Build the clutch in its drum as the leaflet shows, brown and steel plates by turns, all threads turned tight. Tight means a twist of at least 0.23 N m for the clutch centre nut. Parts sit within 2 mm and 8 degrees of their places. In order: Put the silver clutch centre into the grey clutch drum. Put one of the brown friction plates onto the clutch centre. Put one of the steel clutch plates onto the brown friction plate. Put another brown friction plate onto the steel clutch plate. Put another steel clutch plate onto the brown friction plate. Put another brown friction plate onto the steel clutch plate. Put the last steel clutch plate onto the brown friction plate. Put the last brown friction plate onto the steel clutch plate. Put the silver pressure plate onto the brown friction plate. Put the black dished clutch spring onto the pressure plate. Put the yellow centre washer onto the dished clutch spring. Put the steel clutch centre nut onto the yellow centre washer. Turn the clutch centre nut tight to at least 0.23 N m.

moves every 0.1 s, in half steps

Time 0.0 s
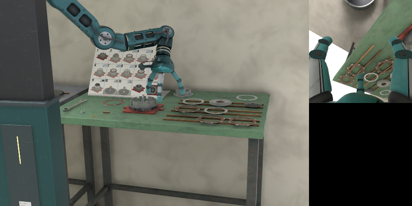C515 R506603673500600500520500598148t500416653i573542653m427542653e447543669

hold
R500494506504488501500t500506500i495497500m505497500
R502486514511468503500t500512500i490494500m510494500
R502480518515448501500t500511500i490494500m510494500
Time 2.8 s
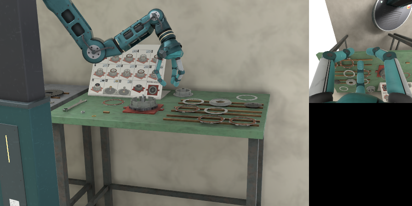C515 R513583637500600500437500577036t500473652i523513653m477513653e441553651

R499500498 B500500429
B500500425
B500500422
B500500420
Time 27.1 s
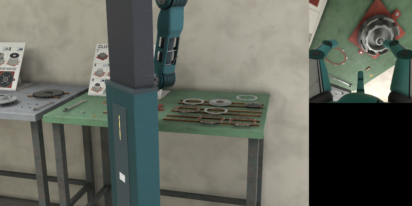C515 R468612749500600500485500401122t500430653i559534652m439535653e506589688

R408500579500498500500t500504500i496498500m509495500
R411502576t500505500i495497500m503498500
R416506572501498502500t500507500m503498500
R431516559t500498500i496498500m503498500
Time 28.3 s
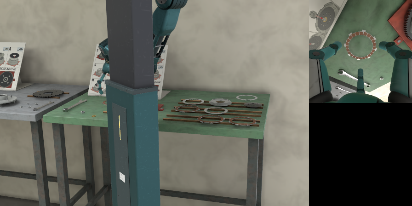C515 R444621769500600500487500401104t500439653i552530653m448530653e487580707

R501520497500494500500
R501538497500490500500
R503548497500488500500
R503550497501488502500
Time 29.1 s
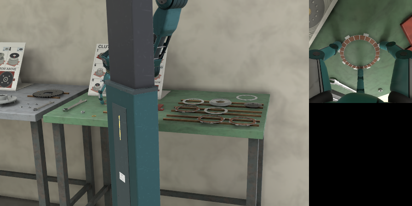C515 R444633769500600500497500400105t500439653i553531652m447530653e489582704

hold
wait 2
R502508499t500505500m502499500
Rt500511500m507496500
Rt500502500m510494500
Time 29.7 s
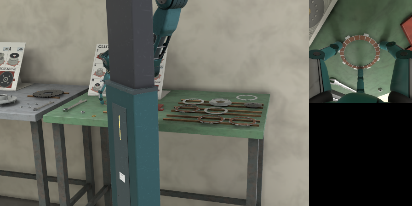C515 R444633769500600500497500400103t500442653i553531652m448530652e489582704

Rt500501500i494496501m504498501
Rt500504500i490494501m506496501
hold
Rt500505500m506496500
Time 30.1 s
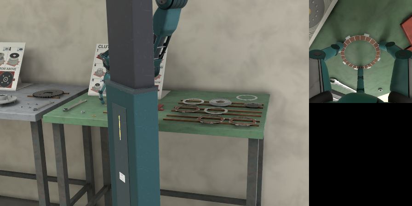C515 R444633769500600500497500400099t500444653i552530653m450529653e489582704

R502506499t500505500i490494500m507496500
R502502499t500506500i489494500m509495500
R502498499t500508499i489493499m510494499
R500494500t500509499i486492499m513492499
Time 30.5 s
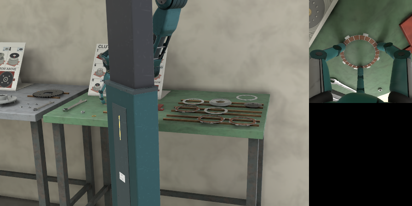C515 R445633769500600500497500400091t500449652i548528653m452528653e490582704

R500488500t500510499i485491498m515491498
R500480500t500511499i484490498m516491498
R499466498i483490498m517490498
R501450497
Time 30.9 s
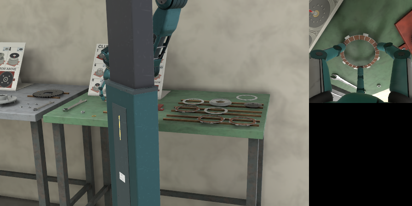C515 R445627769500600500497500400091t500449652i548528653m452527653e489582704

R513432489500494500500
R530424475500490500500
R556440454500488500500
R579466434499486498500
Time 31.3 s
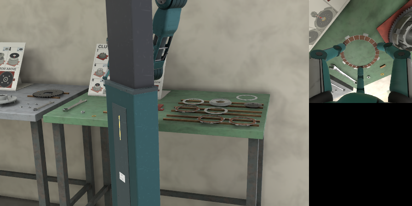C515 R453613761499600501504501400091t500449652i548528653m452527653e493584701

R591486424497484499500
R591498424497484499500
R586502428499486498500
R579502434499488498500
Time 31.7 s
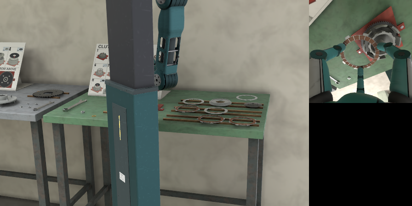C515 R472612745500600501515501401091t500449652i548528653m452527653e508590686

R566504445497490499500
R555504455497492499500
R541506465499494498500
R528508476500494500500
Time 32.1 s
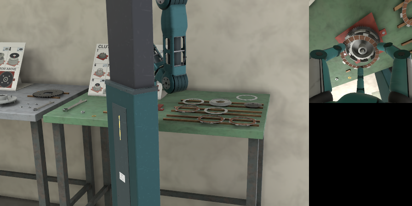C515 R483613736500600501521501402091t500449652i548528653m452527653e518591674

R515506487
R505502496
hold
hold
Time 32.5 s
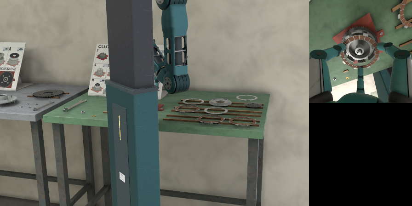C515 R484613735500600501522501402091t500449652i548528653m452527653e520590671

R498504501497502499500
R496510499499504498500
R497522499
R499530498
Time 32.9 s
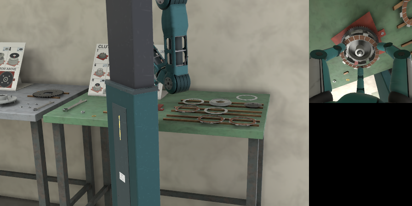C515 R484617735501600500520500402091t500449652i548528653m452527653e520590671

R500522500
R500508500501500502500
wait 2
Rt500508499i487492499m513493499
Rt500503500i496497500m504497500
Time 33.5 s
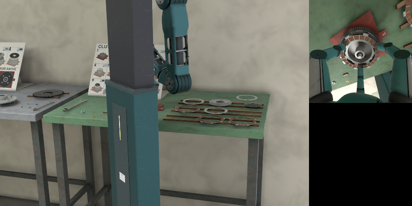C515 R484619735500600500520500402091t500449652i548528653m452528653e522590669

Rt500499500i501500500m499500500
Rt500498500i501501500m499501500
Rt500497500i502501500m498501500
Rt500492500i505503500m495503500
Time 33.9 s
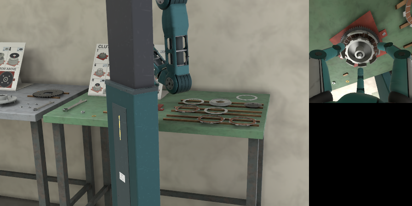C515 R484619735500600500520500402094t500446653i549528653m451528653e522590669

Rt500488500i509505500m490505500
Rt500483500i513508500m487508500
Rt500483500i514508500m486508500
Rt500483500i514508500m486508500
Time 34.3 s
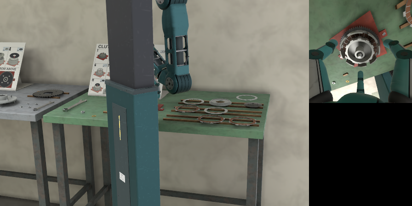C515 R484619735500600500520500402131t500426653i564537653m436537653e522590669

Rt500488500m491505500
Ri507504499m493504499
Rt500497500
Rt500497500i502501500
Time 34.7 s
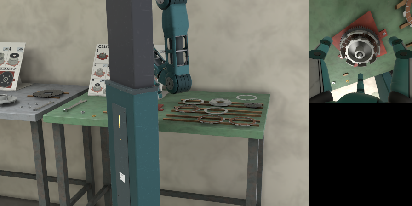C515 R484619735500600500520500402148t500416653i573542652m427542652e522590669

R503496501500502500500t500505500i497498500m503498500
R512482504500508500500t500513500i492495500m508495500
R528470510500516500500i490494500m511494500
R561470520500526500500t500509499i490494500m510494500
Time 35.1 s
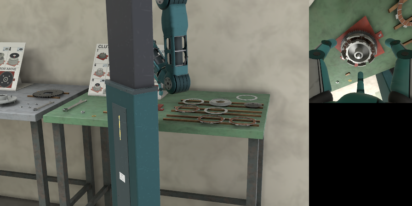C515 R488614737500600501512501401129t500428653i564537653m437537653e520590670

R592480529499534498500t500505500i490494500m510494500
R608490534499540498500t500505500i490494500m510494500
R613496536500542500500t500505500i491495500m509495500
R616500538499542498500t500506500i496498500m504498500
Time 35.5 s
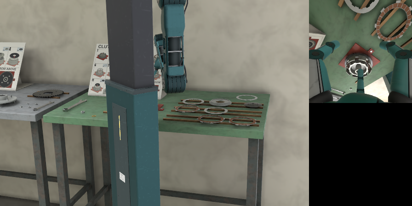C515 R512612744499600500482500402107t500435653i552530653m448530653e517590671

R616500538499540498500t500507500i497498500m503498500
R616500538499540498500t500499500i496498500m504497500
R618502537501542497500t500507500i484491499m516491499
R618502537501542497500t500502500i499500500m501500500
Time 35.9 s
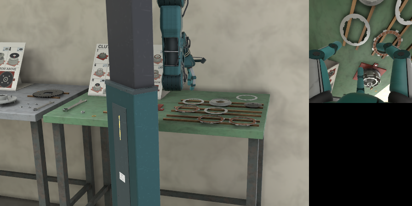C515 R537613752499600500452499412089t500441653i543525652m457525652e517591681

R618500537499542498500t500506500i498499500m502499500
R616500538499542496500t500500499i507504500m492504500
R616500540501542496500
R616500540501542497500t500499500
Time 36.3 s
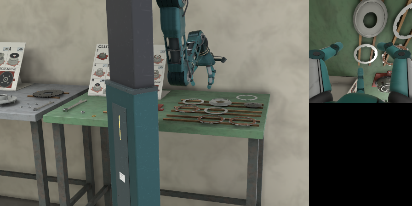C515 R563612760499600500427499432097t500442652i549528652m451528652e524588694

R618500537499542498500i502501500
R618500537499542498500
R616500540501542497500
R616500540501542497500
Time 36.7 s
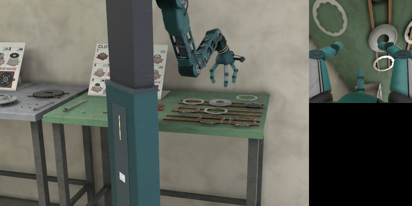C515 R588613768499600500409499458098t500442653i550529652m450529652e537582708

R614500538501540497500
R609504536501540497500
R599510533499536498500
R576526526499530496500
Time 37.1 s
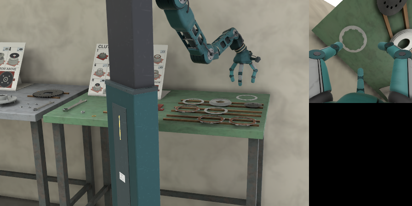C515 R611614775499600499401499485098t500442653i550529652m450529652e552569721

R547540516501522496500
R521544508
R506538504
R499522503
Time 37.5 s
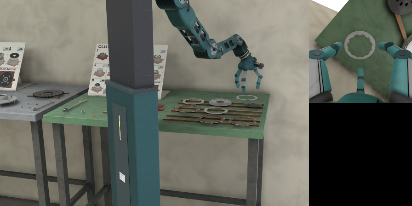C515 R615623776500600500400500492098t500442653i550529652m450529652e556564724

hold
hold
R498502501500502500500
hold
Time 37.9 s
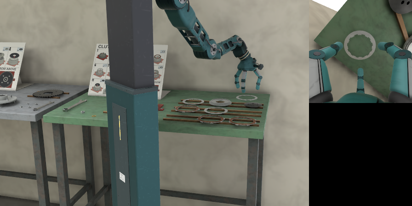C515 R615623776500600500400500493098t500442653i550529652m450529652e555565724

R500500500
R502502499
R504514499
R504530499
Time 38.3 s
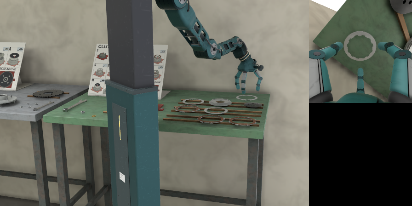C515 R616625776500600500400500493098t500442653i550529652m450529652e556564724

R504538499
R504538499
R502532499
R500524500
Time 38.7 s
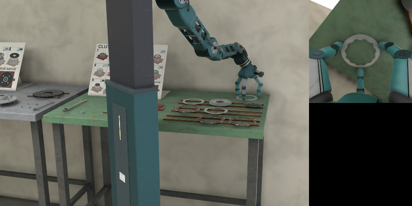C515 R616633776500600500400500493098t500442653i550529652m450529652e557563725

R500512500
Rt500503500i497498500m503498500
Rt500505500i495497500m505497500
R500508500500498500500t500505500
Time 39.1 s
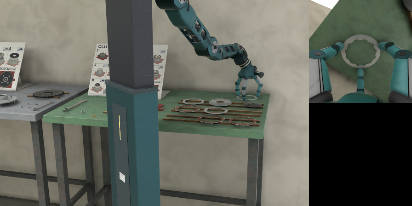C515 R616633776500600500400500493095t500445653i549529652m451528652e557562725

Rt500504500
Rt500504500i495497501m505497501
Rt500504500m505497501
Rt500504500
Rt500504500
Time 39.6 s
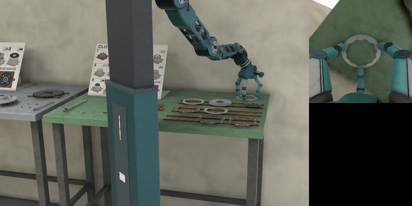C515 R616633776500600500400500492088t500451653i548528652m454527652e557562725

Rm504497500
hold
Ri499500500m501500500
Rt500504500i494497500m506497500
Rt500509499i488493499m512493499
Rt500512498i484491498m516491498
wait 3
R499506498
R499502498
R499496498
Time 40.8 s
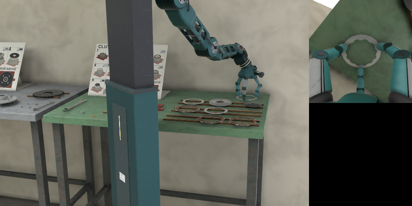C515 R616633776500600500400500492086t500453653i547527652m454526652e557563725

R499492498
R500486500
R498480501
R500466500
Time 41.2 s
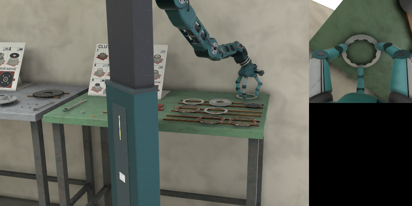C515 R616630776500600500400500492086t500453653i547527652m454526652e556564724

R497448499500498500500
R479428494500488500500
R453422486500476500500
R418444474498468501500m516490498
